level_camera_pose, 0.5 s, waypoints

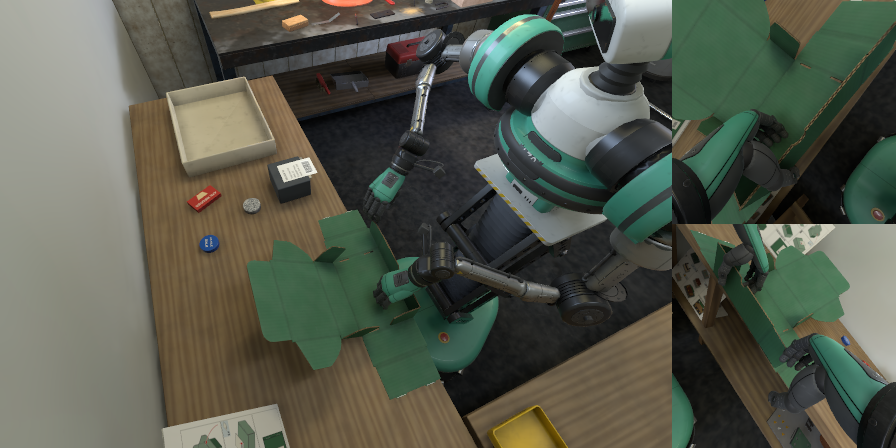R 164 800 591, -5 100 -4, -66 -7 -75, 49, tips 15 15 125, 21 79 126, 4 79 125, -12 80 122, -27 82 110. L 188 842 351, 22 98 2, 97 -22 4, 49, tips 15 -15 124, 21 -80 126, 4 -80 125, -13 -80 121, -27 -82 109. Base. Camera 867, 2 83 56, 100 -3 0
R541700398495600496434493425049t500500500i500500500m500500500r500500500l500500500 L547711338522598502597478504049t500500500i500500500m500500500r500500500l500500500 B500500500

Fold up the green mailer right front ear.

R537709393500600501435501424049 L549715337528596501596472504054t500500501i501489501l500501500
